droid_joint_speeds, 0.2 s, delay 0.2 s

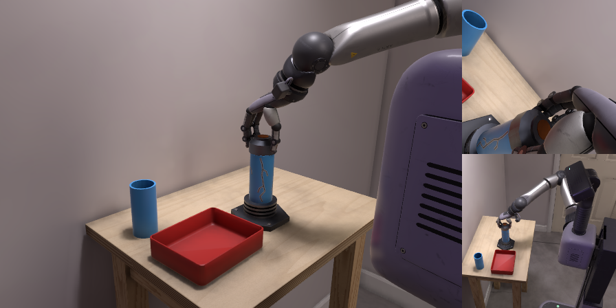R joints 140 53 41 123 77 50 -117, 486 -139 161, -1 -1 -100, 99 14 -1, 45, tips 12 11 105, 19 67 105, 4 69 105, -11 64 102. Torso joints 784. Base. Camera -56 356 380, 75 -58 -31, -61 -79 1

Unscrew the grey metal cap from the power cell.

[-0.07, 0.03, 0.07, -0.10, 0.33, -0.03, -0.61, 0.62, 0.000, 0.000, 0.000, 0.000, 0.000, 0.000, 0.000, 0.000, 0.000, 0.000, 0.000, 0.000, 0.000, 0.000, 0.000, 0.00]
